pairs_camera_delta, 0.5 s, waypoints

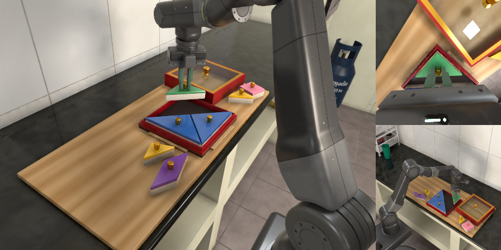R -9 -133 872, -6 80 60, 97 -10 23, 15. Base. Camera 521, 6 -80 -60

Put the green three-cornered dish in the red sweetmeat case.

position x=-1 y=+8 z=+3 rotation rx=+0.0 ry=-0.1 rz=-0.1 grip=-15 | base forward=+0 left=+0 turn_left=+0.0
